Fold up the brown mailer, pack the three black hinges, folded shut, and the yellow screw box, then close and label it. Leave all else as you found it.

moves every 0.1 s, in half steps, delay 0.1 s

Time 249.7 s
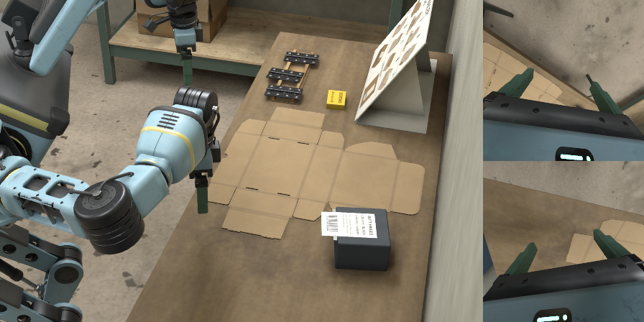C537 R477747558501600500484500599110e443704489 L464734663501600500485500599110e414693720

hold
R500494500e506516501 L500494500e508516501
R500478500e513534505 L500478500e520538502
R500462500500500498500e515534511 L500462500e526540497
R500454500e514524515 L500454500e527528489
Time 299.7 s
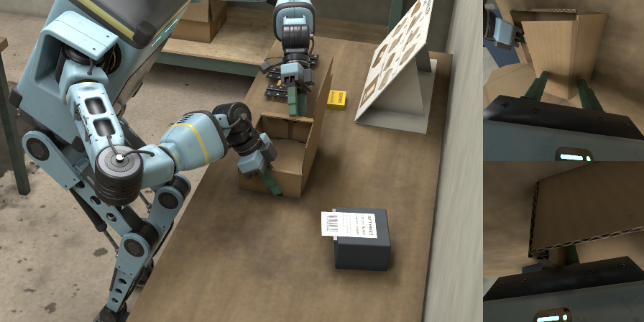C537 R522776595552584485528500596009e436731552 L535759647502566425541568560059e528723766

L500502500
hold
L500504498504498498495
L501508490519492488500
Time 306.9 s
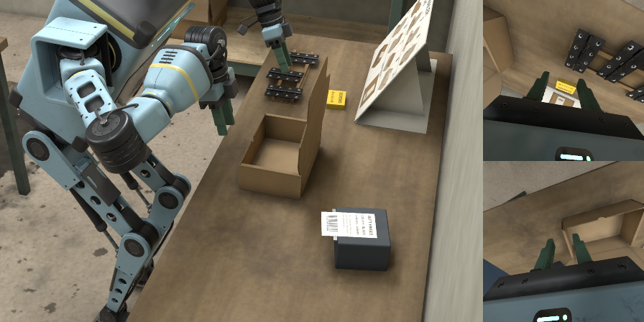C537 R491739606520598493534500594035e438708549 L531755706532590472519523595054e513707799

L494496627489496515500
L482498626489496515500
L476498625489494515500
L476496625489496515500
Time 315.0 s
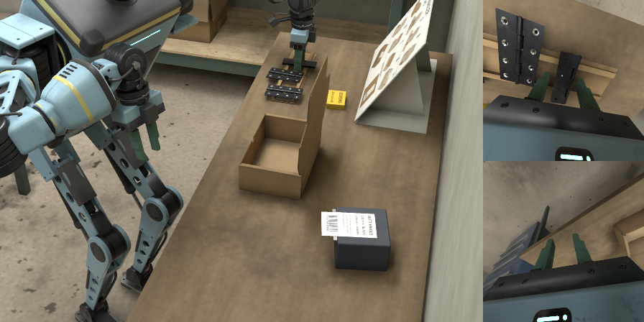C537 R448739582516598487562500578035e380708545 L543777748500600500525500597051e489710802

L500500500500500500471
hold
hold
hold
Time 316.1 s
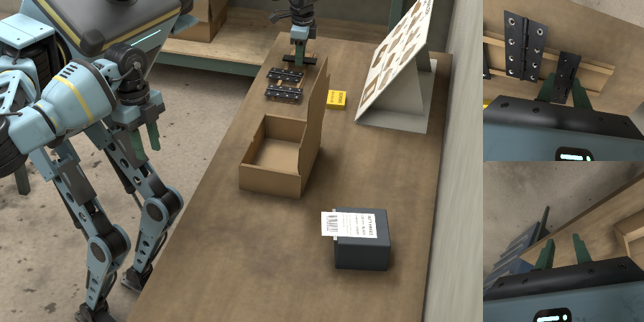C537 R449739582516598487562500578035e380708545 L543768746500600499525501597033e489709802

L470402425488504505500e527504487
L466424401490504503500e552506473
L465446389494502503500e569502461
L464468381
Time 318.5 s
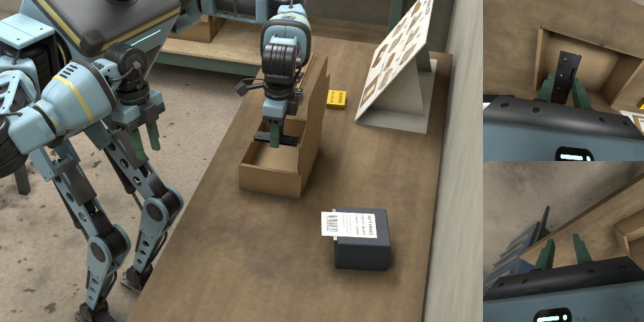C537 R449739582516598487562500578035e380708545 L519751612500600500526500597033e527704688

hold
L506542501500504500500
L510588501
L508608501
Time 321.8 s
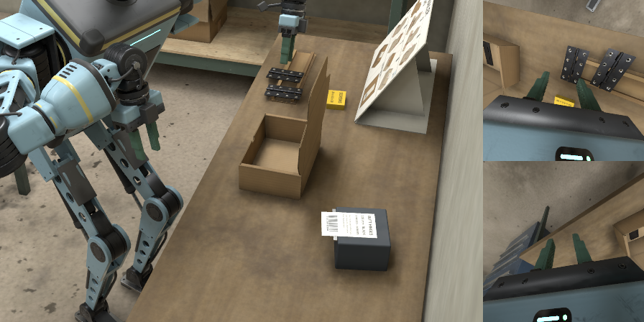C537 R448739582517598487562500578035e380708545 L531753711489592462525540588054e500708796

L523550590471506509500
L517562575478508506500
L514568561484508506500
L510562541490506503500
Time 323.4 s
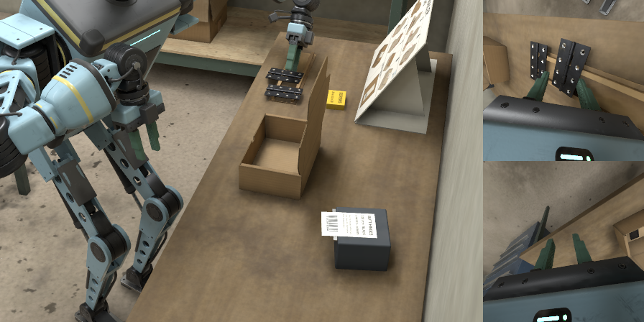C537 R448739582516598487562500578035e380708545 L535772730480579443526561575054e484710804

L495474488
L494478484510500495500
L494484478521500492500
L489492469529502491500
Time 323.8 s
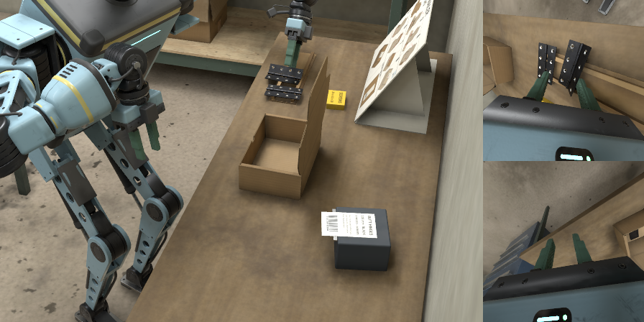C537 R448739582516598487562500578035e380708545 L534767726482584448528554579054e485710804

L486498463533502491500
L486510461535500488500
L488522463535500487500
L489530467535500488500
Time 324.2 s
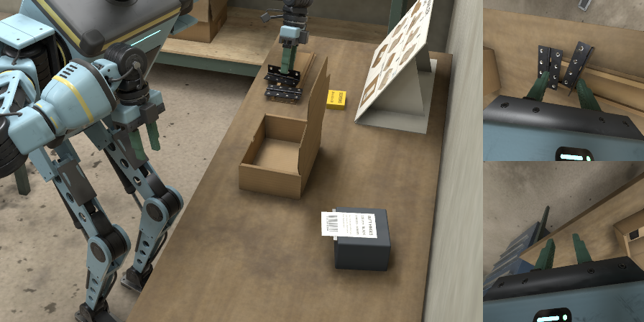C537 R448739582516598487562500578035e380708545 L531769718490595472532530590054e496709799

L491530475533500489500
L496528484529500489500
L500522496523500492500
L503512510512500495500
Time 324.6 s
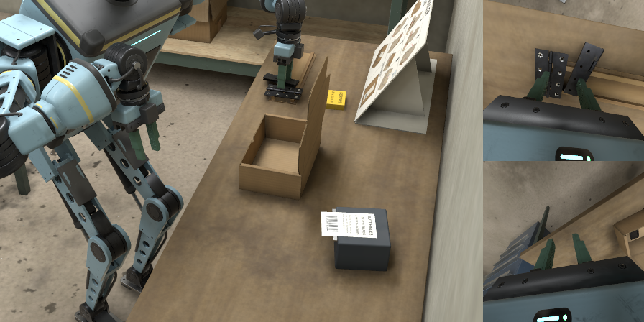C537 R448739582516598487562500578035e380708545 L530774715497600492533509594054e505710792

L507504525506500497500
L515488547514500497500
L520472558523500494500
L514474539520500494500
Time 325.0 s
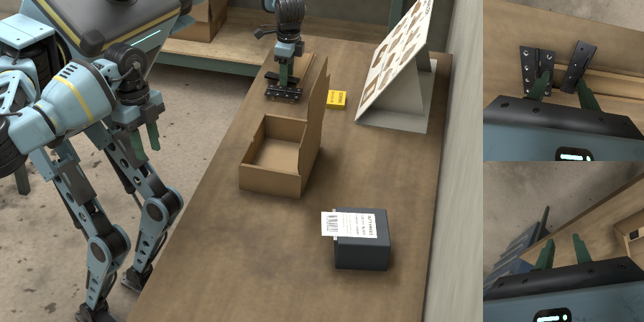C537 R449739582516598487562500578035e380708545 L533771723502600505533495594054e505709793

hold
L500500502
hold
L500502500498502500492
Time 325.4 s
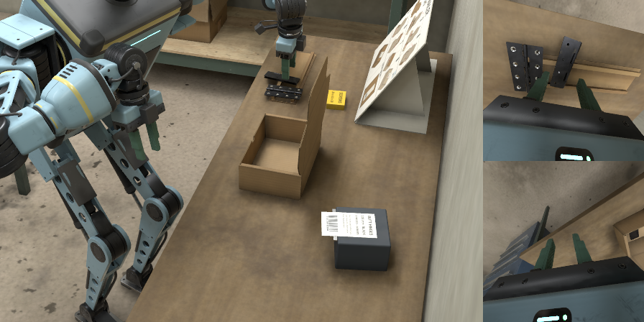C537 R448739582516598487562500578035e380708545 L533770725503600508533491594054e505709792

L506514495490510503500
L511528491485518508500
L509532493488514505500
L504528498
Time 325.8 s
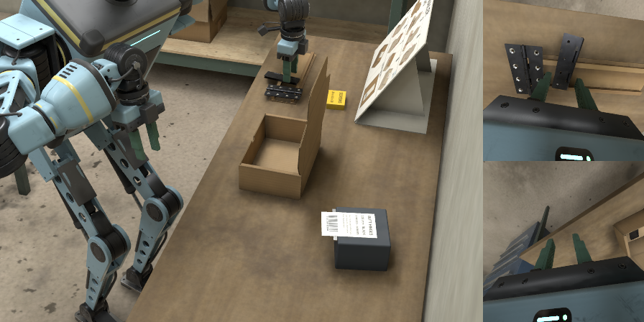C537 R448739582516598487562500578035e380708545 L535774724500600501541499591046e504709793

L500516500
hold
hold
L500500500500500500476
hold
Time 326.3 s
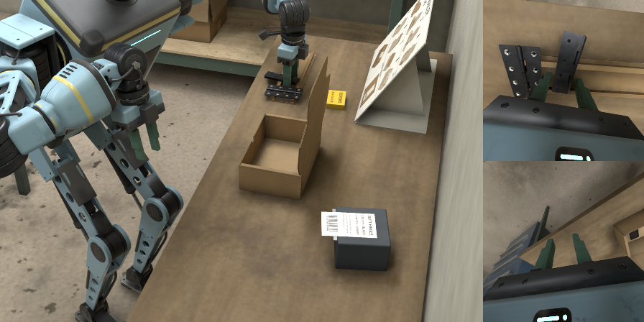C537 R448739582516598487562500578035e380708545 L535777724500600500542500591046e504709793

hold
hold
hold
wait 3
L499454492498498500500
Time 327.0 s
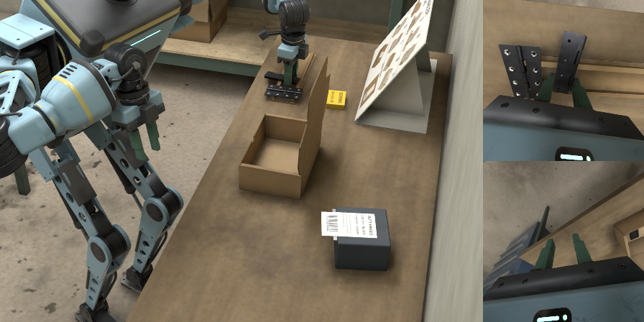C537 R448739582516598487562500578035e380708545 L535777724500600500542500591033e504709793

L496408478496494502500
L485394447492486503500
L475406414488482505500
L477430390490482505500
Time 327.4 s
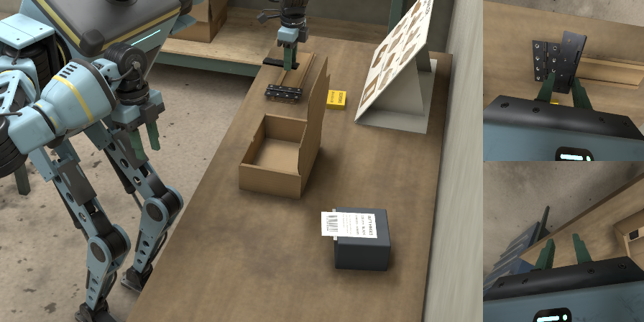C537 R448739582516598487562500578035e380708545 L532757713499600494533506594033e509709789

Re500498500 L484456375494486503500e587496407
L489480366e589492385
L495494364502498500500e583494367
L497502364504500500500e570498358
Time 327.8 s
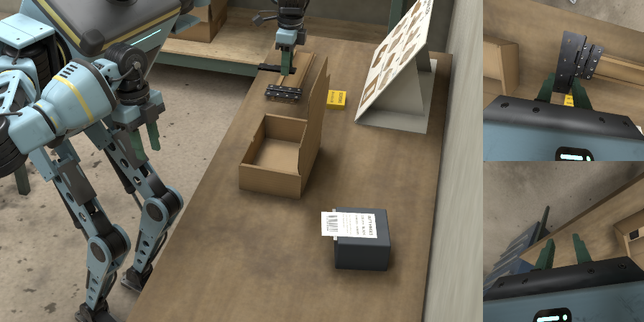C537 R448739582516598487562500578035e380708545 L529751685498600493527507596033e528708765

L497502364504502498500e554496356
L497504366504502498500e538496358
L497506366504500498500e524498357
L499504363504500498500e510498358
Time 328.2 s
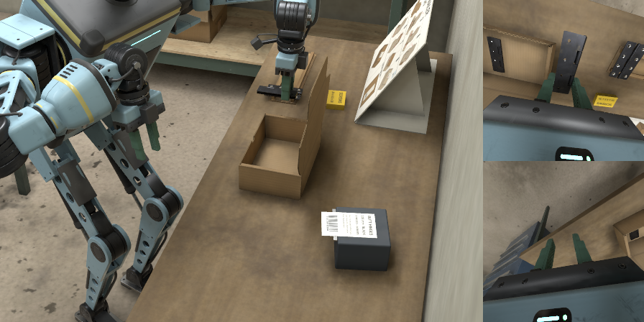C537 R448739582516598487562500578035e380708545 L528751659499600496528504596033e536708741

L499502363e496494360
L499502363502502498500e482490361
L498504374504502498500
L498504422
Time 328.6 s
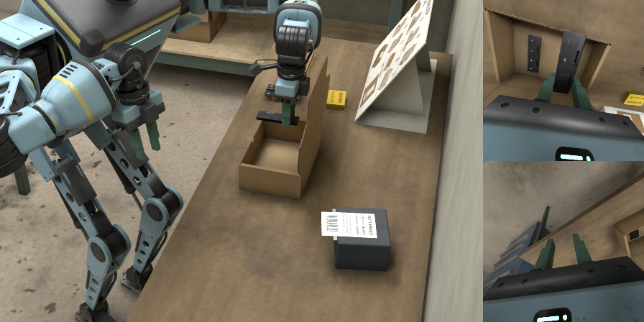C537 R448739582516598487562500578035e380708545 L527752626500600500528500596033e533706702

L501502474
hold
hold
hold
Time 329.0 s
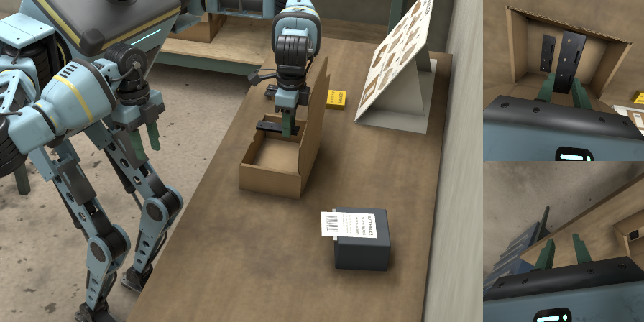C537 R449739582516598487562500578035e380708545 L527752623500600500529500596033e532706699

hold
L504544500
L506588499
L504606500
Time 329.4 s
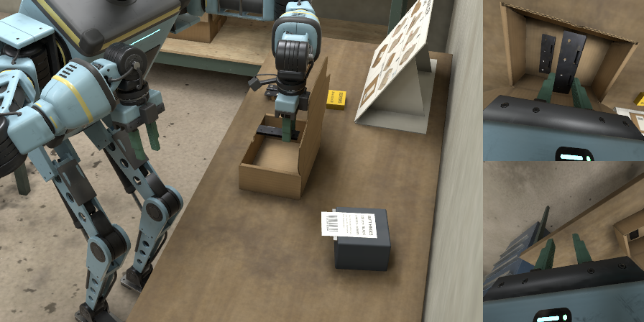C537 R448739582517598487562500578035e380708545 L527758623500600500529500596033e532708699

L502598500e498546502
L498578500e498532500
L498552500500502500511
L500524500
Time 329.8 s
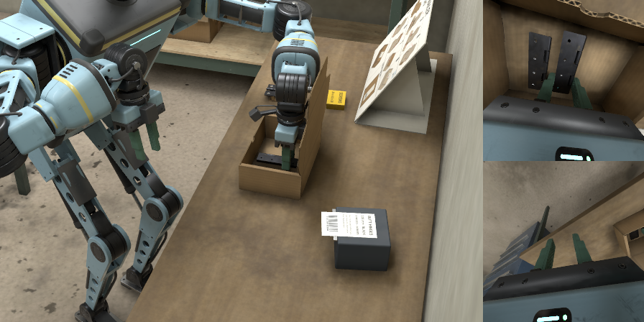C537 R448739582516598487562500578035e380708545 L528777622500600500529500596033e532718699

L500506500
hold
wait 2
L500460500
L498416500
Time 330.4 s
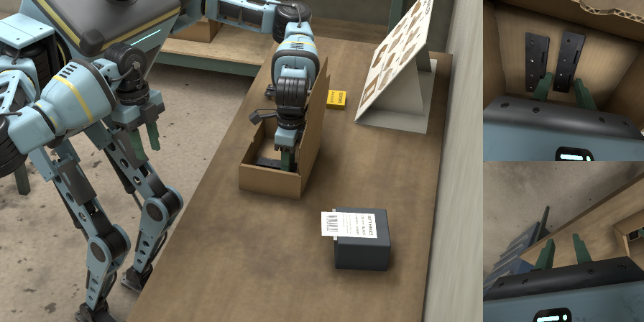C537 R448739582517598487562500578035e380708545 L528779622500600500529500596044e532719699

L498392500
L495398509498500500510e505448510
L496418539492498503500e515460549
L497446573486498505500e523484594
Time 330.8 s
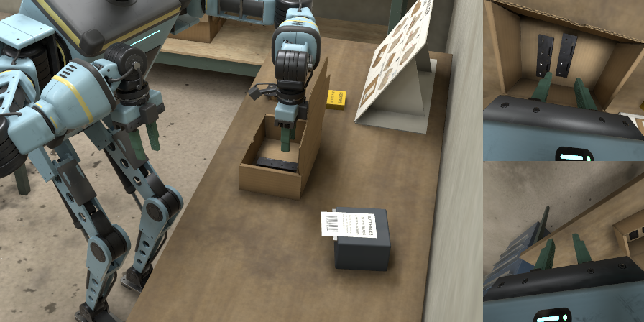C537 R448739582516598487562500578035e380708545 L527756624500600498529501596050e534708704

L500474602480500506500e523506632
L500494619477500508500e512516658
L498502623477498508500e495518669
L498504623477498508500e477516669
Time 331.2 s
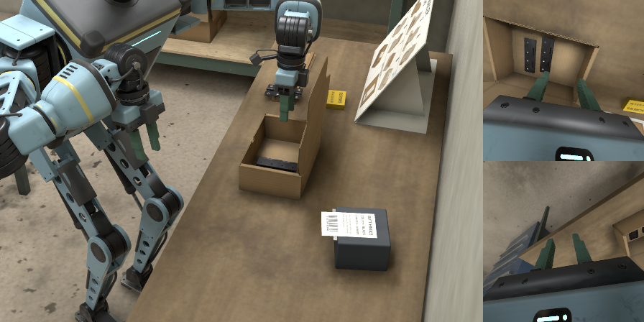C537 R449739582517598487562500578035e380708545 L527751643496599486528515595054e537709727

L496506623477500508500e457514671
L498502623477500508500
L498502623477500508500
L498506623477500508500
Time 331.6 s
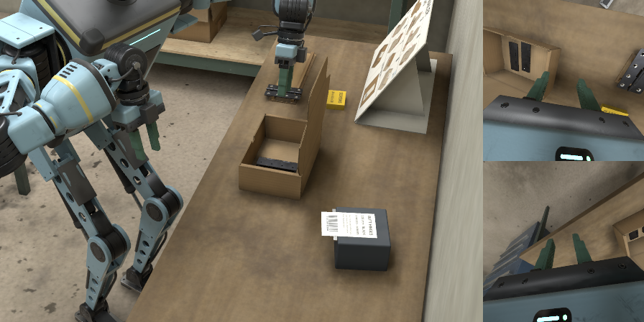C537 R449739582517598487562500578035e380708545 L527752670491594468526533590054e528712764

L502514618477498506500
L507526610477498506500e384480608
L511542595479500508500e401484576
L518554581482500506500e428492547
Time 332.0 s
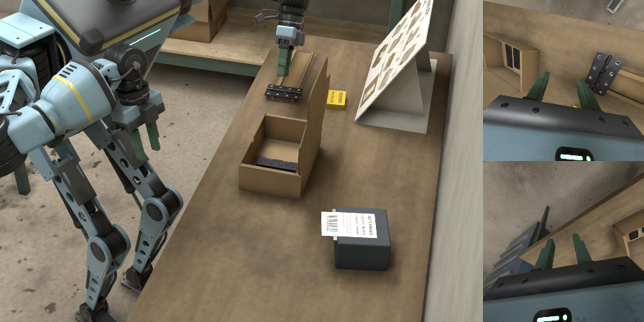C537 R448739582517598487562500578035e380708545 L527755695487586451524550583054e504708793

L518562565486500503500e449492531
L513562549488500503500
L507556527494500503500
L503542508
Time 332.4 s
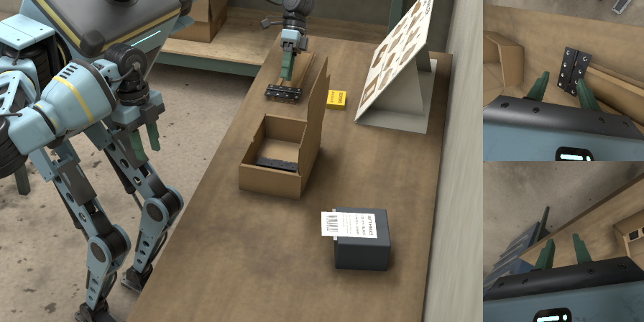C537 R448739582517598487562500578035e380708545 L531769711483579441521561576054e492706800

L500526498
hold
hold
hold
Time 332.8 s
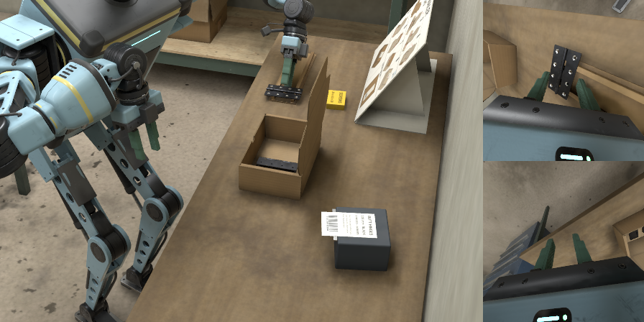C537 R448739582517598487562500578035e380708545 L531773711484579441522561576053e493706800

L500488498
L499474494
L493476475498498500500
L488492461
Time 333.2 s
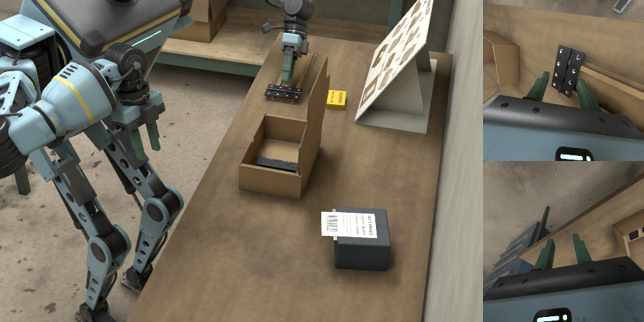C537 R448739582516598487562500578035e380708545 L530769709484579441521562576054e493706800

L493506471500500500500
L499512490
L503510512
L507508525
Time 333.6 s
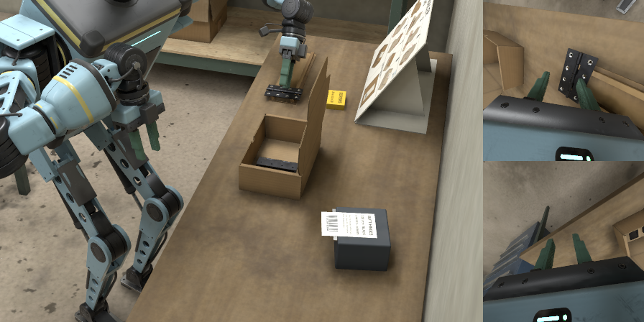C537 R448739582517598487562500578035e380708545 L529770705484579440521562576052e495707799

L507506531
L507506531
L509500531
L509496531
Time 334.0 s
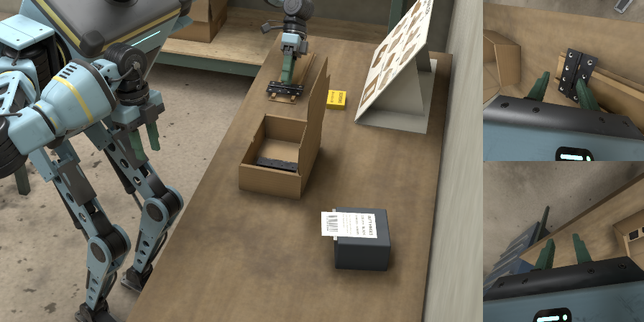C537 R448739582517598487562500578035e380708545 L531770712484579440521562576053e492705801

L507498529
L507504527e488504505
L504516516
L500526504
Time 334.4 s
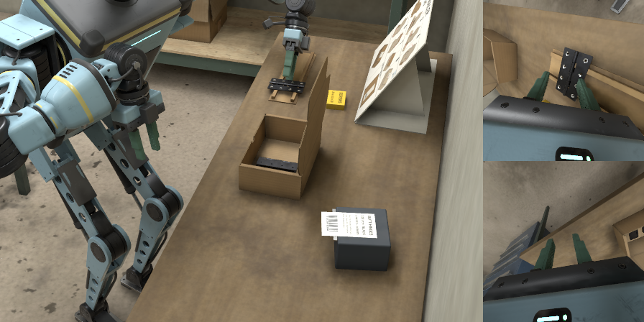C537 R448739582517598487562500578035e380708545 L532770717484579440521562576053e489705802

L500526500
L500524500
hold
hold
L500500498
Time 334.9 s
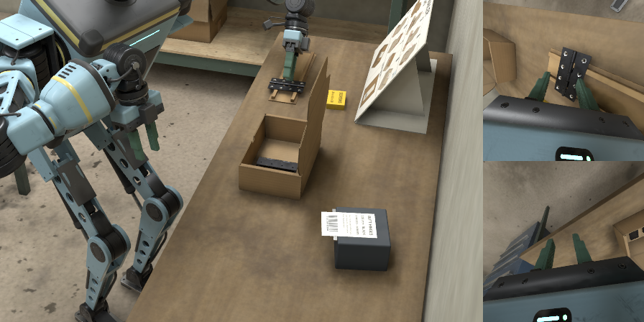C537 R448739582517598487562500578035e380708545 L532771717484579441521561576050e489705802

L502480500500498502500
L505484514
L507496525
L502522520
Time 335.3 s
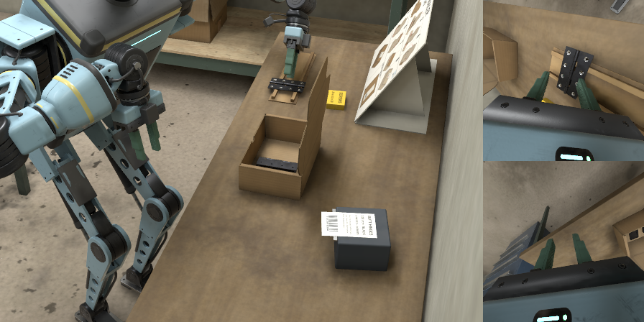C537 R449739582516598487562500578035e380708545 L533769719484579441520561576054e488705803

L500536504
L500526496
hold
L500506498
